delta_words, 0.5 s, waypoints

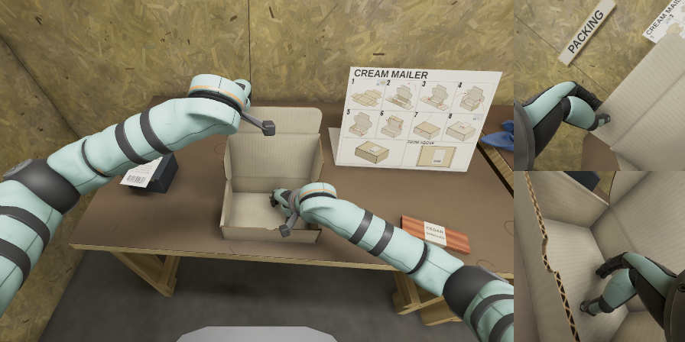R 67 598 343, -1 100 1, -48 -1 88, 54, tips 12 5 104, 18 70 105, 4 72 105. L -27 328 439, 4 92 39, -12 39 -91, 0, tips 13 -32 104, 18 -44 105, 4 -43 105. Base. Head 0 45. Camera 1393, 0 77 64, 100 0 0

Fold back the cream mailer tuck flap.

R right 2 down 11 near 1 tipaway 0 close 1t500502500i500502500m500500500 L down 47 away 20 tipaway 31 tipright 4 open 1t501487495i499510496m500506497 B500500500
